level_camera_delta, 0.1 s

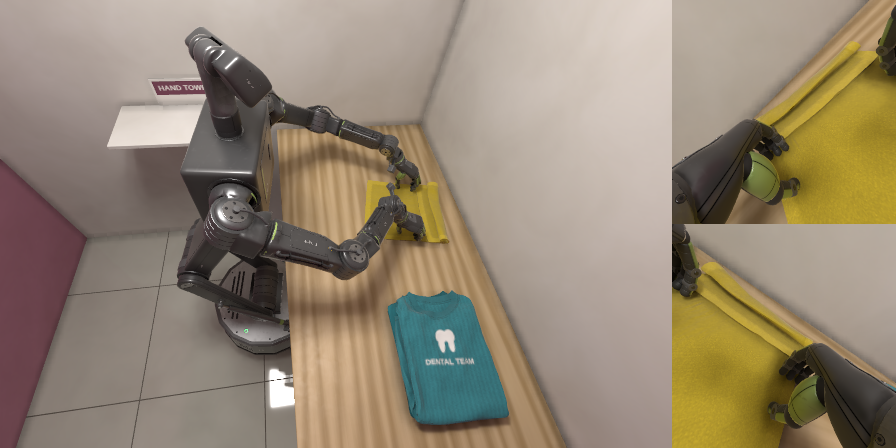R 350 998 665, 4 100 5, 100 -4 3, 42, tips 15 18 125, 21 76 125, 4 76 125, -13 76 121, -27 78 109. L 370 997 890, 4 100 -5, -99 5 14, 42, tips 15 -18 124, 21 -75 126, 4 -76 125, -12 -76 122, -28 -78 109. Base. Camera 1020, 6 82 57, 100 -7 0

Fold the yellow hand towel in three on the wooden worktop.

R500505500500500500501t500499500m500500500r500500500l500500500 L499504500500500500499t500501500i500500500m500500500r499500500l500500500 B500500500
